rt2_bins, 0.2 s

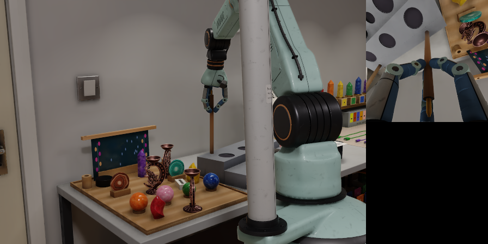R 540 -216 252, 17 -6 -98, 79 61 10, 9, tips 0 -11 146, 12 6 146, -11 7 146. Base. Camera -537 757 469, 78 -60 -18, -62 -79 -2

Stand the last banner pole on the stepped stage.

0 128 127 124 128 128 128 255 128 128 128 128 128 128 128 128 128 128 128 128
